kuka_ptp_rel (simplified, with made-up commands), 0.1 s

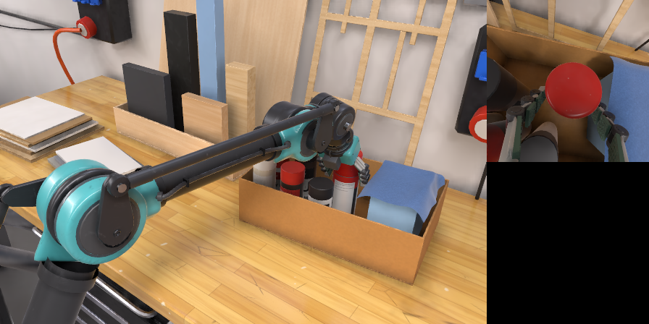R joints -36 32 93 10 57 -18, 895 502 142, 36 44 -82, 77 -63 0, 77. Camera 542 -395 714, 10 86 -50, 99 -12 0

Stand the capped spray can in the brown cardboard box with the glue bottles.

PTP_REL {A1 0.15, A2 -1.10, A3 -2.08, A4 0.09, A5 0.02, A6 -0.17}
